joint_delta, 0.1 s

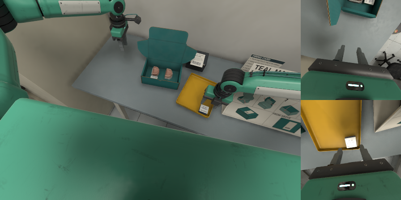R joints 87 50 -117 121 72 -66 86, 452 -225 89, 0 0 -100, -20 -98 0, 57. L joints 97 43 -109 89 95 -75 -46, 651 277 201, 0 0 -100, -100 -1 0, 40. Torso joints 714. Base. Camera 118 13 684, 44 10 -89, 21 -98 0

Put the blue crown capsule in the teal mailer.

R491497498495492505502500
